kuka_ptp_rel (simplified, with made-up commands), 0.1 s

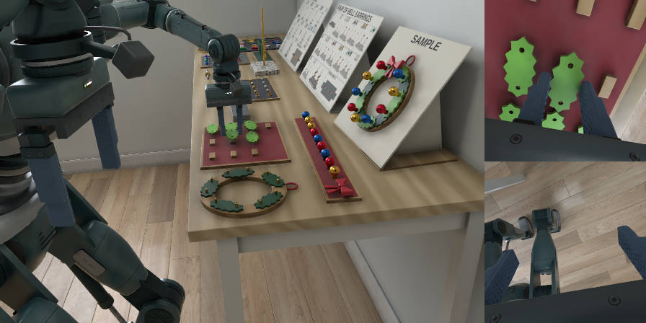R joints 113 79 -86 136 -67 105 -120, 281 -289 1044, 0 0 -100, 0 -100 0, 110. L joints 88 84 -106 124 79 -76 -38, 332 358 843, 0 1 -100, -98 -18 -1, 33. Torso joints 362. Base. Camera 503 -670 1253, -13 89 -43, 99 11 -7

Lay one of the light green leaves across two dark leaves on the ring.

L: PTP_REL {A1 1.32, A2 -0.96, A3 1.84, A4 0.46, A5 2.14, A6 -2.47, A7 4.84}
L: GRIP(24.7)
